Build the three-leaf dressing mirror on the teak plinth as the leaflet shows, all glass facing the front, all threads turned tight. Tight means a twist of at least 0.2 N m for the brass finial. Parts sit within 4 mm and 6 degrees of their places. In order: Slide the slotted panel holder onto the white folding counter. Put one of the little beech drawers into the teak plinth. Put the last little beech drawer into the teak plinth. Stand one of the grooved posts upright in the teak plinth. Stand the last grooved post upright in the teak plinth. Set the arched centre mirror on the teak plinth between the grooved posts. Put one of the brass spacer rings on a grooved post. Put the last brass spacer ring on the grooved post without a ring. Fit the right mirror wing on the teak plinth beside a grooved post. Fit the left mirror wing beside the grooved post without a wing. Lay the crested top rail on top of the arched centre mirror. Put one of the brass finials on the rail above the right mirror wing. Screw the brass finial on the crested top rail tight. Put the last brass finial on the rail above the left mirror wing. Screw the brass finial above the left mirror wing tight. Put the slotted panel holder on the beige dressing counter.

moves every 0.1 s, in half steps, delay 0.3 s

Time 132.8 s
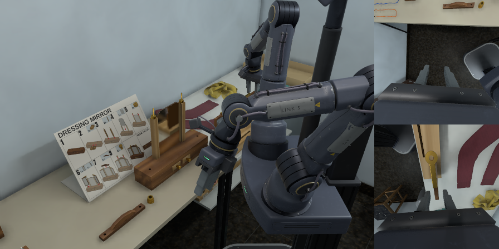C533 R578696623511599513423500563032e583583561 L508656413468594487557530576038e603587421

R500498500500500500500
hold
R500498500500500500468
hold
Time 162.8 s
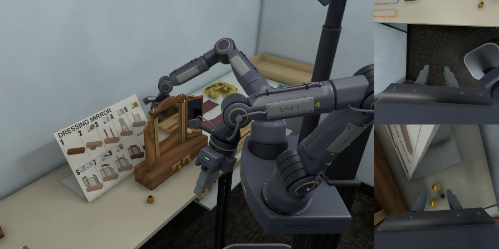C533 R462731598481597486442500581050e542637615 L508656413468594486557530576038e604587421

R491546491
R495526494500500502500
hold
hold
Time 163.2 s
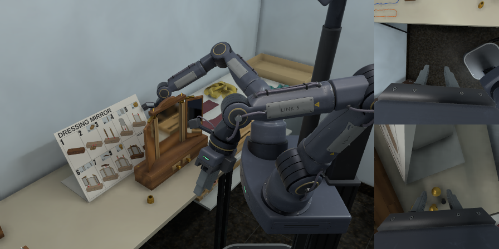C533 R459741596481597486442500581050e536644614 L508656413468594486557530576038e603587421

hold
R502498498
R502498498500500500460
R502498500500500500460
R502498500500500500460
hold
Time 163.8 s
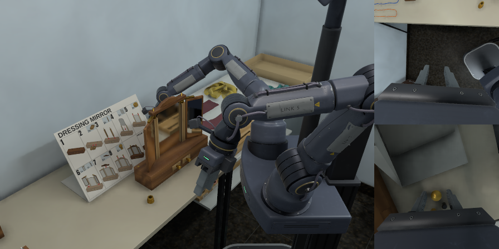C533 R459743596480597486442500581050e536644614 L508656413468594486557530576038e604587421

R502498498500500500465
hold
hold
hold
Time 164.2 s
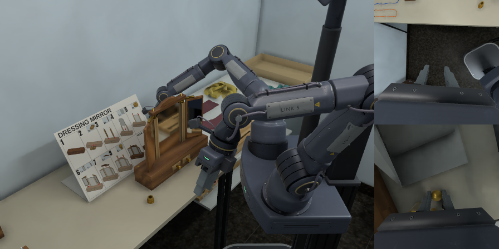C533 R459743596480597486442500581026e536644614 L508656413468594486557530576038e604587421

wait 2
R502472500
R502440500502496502500
R502410500508482503500
R502394500514468505500e525444492
R502388500519460506500
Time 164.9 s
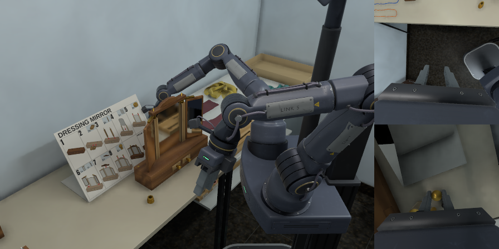C533 R459739596480597486441500581025e537643614 L508656413468594486557530576038e604587421

R506388499523454506500
R512394495523452506500
R517394490522450504500
R525400486520448498500e533454485
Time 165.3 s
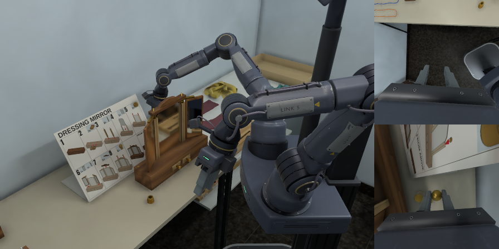C533 R459717596479597492424488564025e542630612 L508656413468594486557530576038e604587421

R530404481518446494500
R536408477511442491500
R542410472505442487500
R549416467500444482500
